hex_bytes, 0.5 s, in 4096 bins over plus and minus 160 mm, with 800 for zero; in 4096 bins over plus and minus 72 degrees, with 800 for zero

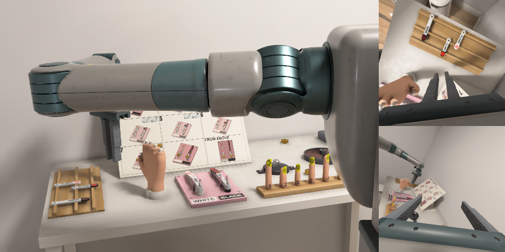R 517 155 1238, -90 7 44, 38 -40 84, 128. L -235 408 1222, 1 100 0, -72 1 69, 20. Camera 498, -1 26 97, 100 4 0

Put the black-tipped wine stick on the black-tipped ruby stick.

800800800800800800000CC06B38A1802800A41D7E
